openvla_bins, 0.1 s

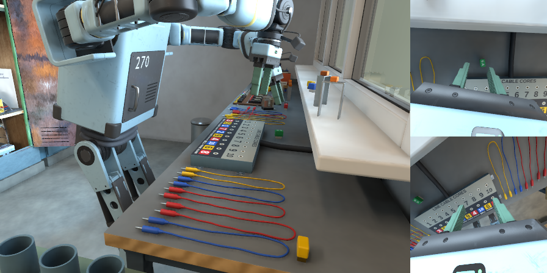R 152 -129 793, -15 95 27, -51 16 -84, 63. L 279 -136 1066, 30 94 14, -46 28 -84, 41. Base. Camera 347, 2 -95 -32

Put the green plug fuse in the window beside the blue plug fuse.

113 138 125 136 120 139 146 121 140 129 128 115 124 96 128 128 128
